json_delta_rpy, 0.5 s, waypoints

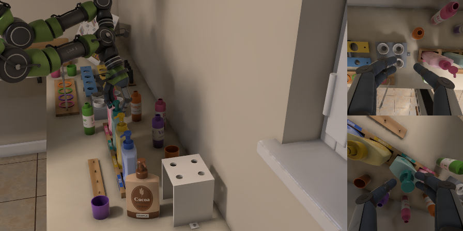R 596 51 179, -3 4 -100, -58 81 5, 38, tips 0 -27 145, 12 28 147, -12 29 147. L 620 317 241, 10 0 -100, -6 -100 -1, 35, tips 0 27 145, 12 -26 146, -12 -26 147. Base. Camera 432 -1274 812, 24 86 -45, 96 -27 0

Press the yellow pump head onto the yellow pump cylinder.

{"right": {"position": {"x": 0.8, "y": 0.7, "z": 1.2}, "rotation": {"roll": 0.0, "pitch": -0.2, "yaw": 0.0}, "grip": 0.29, "thumb": {"thumb_x": 0.0, "thumb_y": 0.3, "thumb_z": 0.0}, "index": {"index_x": 0.0, "index_y": -2.7, "index_z": -0.2}, "middle": {"middle_x": 0.0, "middle_y": -2.8, "middle_z": 0.0}}, "left": {"position": {"x": 0.2, "y": 0.2, "z": -0.2}, "thumb": {"thumb_x": 0.0, "thumb_y": -0.3, "thumb_z": -0.6}, "index": {"index_x": 0.0, "index_y": -0.5, "index_z": -0.1}, "middle": {"middle_x": 0.0, "middle_y": -0.1, "middle_z": -0.1}}, "base": {"forward": -0.2, "left": 0.0, "turn_left": 0.0}}
